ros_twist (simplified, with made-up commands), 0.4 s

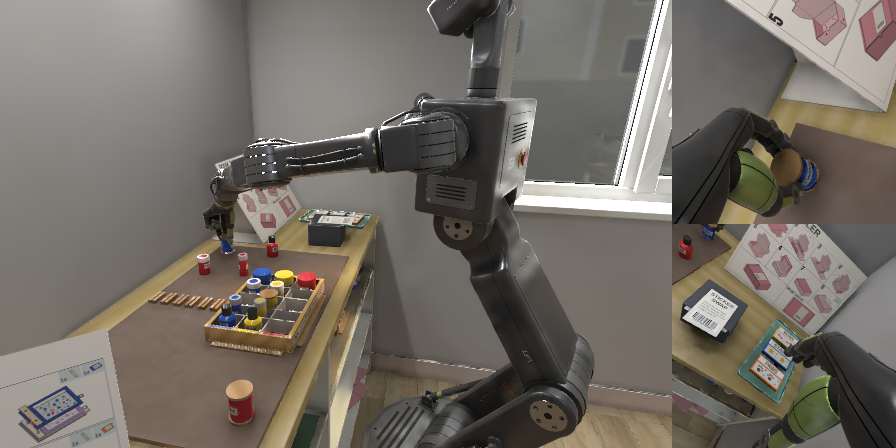R 402 -302 1050, -1 -1 -100, 92 40 -1, 96, tips 15 -12 123, 21 106 124, 4 106 125, -13 107 122, -28 104 102. L 679 212 863, -1 0 -100, -96 27 1, 30, tips 15 -22 124, 24 -68 126, 6 -67 125, -10 -40 63, -21 -40 56. Base. Camera -265 911 1301, 57 -76 -33, -80 -60 0

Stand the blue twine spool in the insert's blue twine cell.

right_twist: {linear: {x: 0.000, y: -0.001, z: 0.000}, angular: {x: 0.00, y: 0.00, z: 0.00}}
right_gripper: {position: 0.096}
right_thumb: {thumb_x: 0.000, thumb_y: 0.000, thumb_z: 0.000}
right_index: {index_x: 0.000, index_y: 0.000, index_z: 0.000}
right_middle: {middle_x: 0.000, middle_y: 0.000, middle_z: 0.000}
right_ring: {ring_x: 0.000, ring_y: 0.000, ring_z: 0.000}
right_little: {little_x: 0.000, little_y: 0.000, little_z: 0.000}
left_twist: {linear: {x: -0.057, y: 0.037, z: 0.132}, angular: {x: 0.00, y: 0.00, z: 0.00}}
left_gripper: {position: 0.015}
left_thumb: {thumb_x: 0.000, thumb_y: -0.003, thumb_z: -0.002}
left_index: {index_x: 0.000, index_y: 0.000, index_z: 0.000}
left_middle: {middle_x: 0.000, middle_y: 0.000, middle_z: 0.000}
left_ring: {ring_x: 0.000, ring_y: 0.000, ring_z: -0.007}
left_little: {little_x: 0.000, little_y: -0.003, little_z: -0.007}
cmd_vel: {linear: {x: 0.000, y: 0.000}, angular: {z: 0.000}}
